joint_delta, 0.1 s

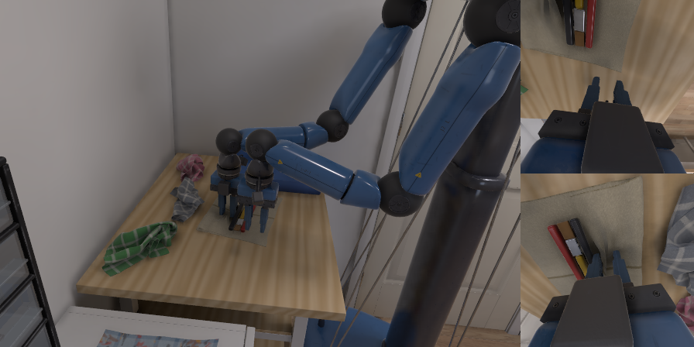R joints -19 22 70 0 -92 -57, 539 -56 17, 0 0 -100, 97 -25 0, 23. L joints -19 7 99 0 -106 -83, 456 86 68, 0 0 -100, -98 21 0, 28. Torso joints 780. Base. Camera 480 828 583, -3 -90 -44, -100 0 6

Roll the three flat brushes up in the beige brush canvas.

R499497506500497501492 B500500500
